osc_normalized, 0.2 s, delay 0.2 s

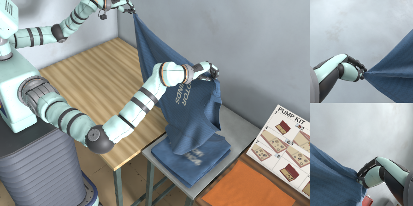R 487 -625 552, 60 -24 -77, 71 -28 64, 0, tips 10 36 102, 16 48 104, 2 49 105. L 600 -64 548, 60 -23 -77, -72 28 -64, 0, tips 14 -50 97, 20 -52 107, 4 -38 101. Base. Camera -227 -1027 1174, 53 49 -69, 71 -70 5

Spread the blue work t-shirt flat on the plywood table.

[0.000, 0.000, 0.000, 0.000, 0.000, 0.000, 1.00, 0.000, 0.000, 0.000, 0.000, 0.000, 0.000, 0.000, 0.000, 0.000, 0.000, 0.000, 0.000, 0.000, 0.000, 0.000, 1.00, 0.000, 0.000, 0.000, 0.000, 0.000, 0.000, 0.000, 0.000, 0.000, 0.000, 0.000, 0.000]
